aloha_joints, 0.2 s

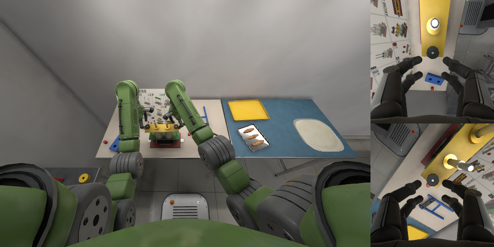R joints -28 9 73 22 47 -131 31, 529 40 1063, 0 0 -100, 71 70 0, 41, tips 19 -29 146, 18 28 146, -18 28 147, -18 -28 146. L joints 6 -3 63 59 101 165 98, 519 255 1067, 0 5 -100, -100 -2 0, 41, tips 18 29 147, 18 -28 147, -18 -29 146, -18 29 146. Torso joints 841. Base. Camera 106 1 1676, 56 0 -83, -1 -100 0
[0.102, -0.061, 1.104, 1.026, 1.771, 2.884, 1.713, 0.33, 0.018, 0.029, 0.147, 0.018, -0.028, 0.147, -0.018, -0.029, 0.146, -0.018, 0.029, 0.146, -0.488, 0.161, 1.281, 0.376, 0.827, -2.280, 0.534, 0.32, 0.019, -0.029, 0.146, 0.018, 0.028, 0.146, -0.018, 0.028, 0.147, -0.018, -0.028, 0.146, 0.841, 0.000, 0.000, 0.000]

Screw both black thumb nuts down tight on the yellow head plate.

[0.110, -0.082, 1.100, 1.050, 1.817, 2.884, 1.853, 0.33, 0.018, 0.028, 0.147, 0.018, -0.028, 0.147, -0.018, -0.028, 0.146, -0.018, 0.028, 0.146, -0.488, 0.162, 1.280, 0.376, 0.827, -2.280, 0.534, 0.32, 0.019, -0.029, 0.146, 0.018, 0.028, 0.146, -0.018, 0.029, 0.147, -0.018, -0.029, 0.146, 0.841, 0.000, 0.000, 0.000]
